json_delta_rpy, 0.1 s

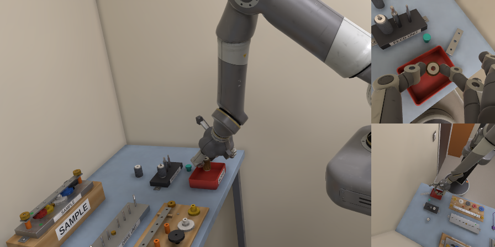R 646 -27 931, 60 -24 -76, -25 -96 10, 22, tips 0 -25 175, 30 95 176, 0 21 177, -30 95 176. Base. Camera -104 815 1527, 65 -66 -37, -74 -66 -13

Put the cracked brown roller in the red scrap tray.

{"arm": {"position": {"x": 0.0, "y": 0.4, "z": -10.0}, "grip": 0.05}}
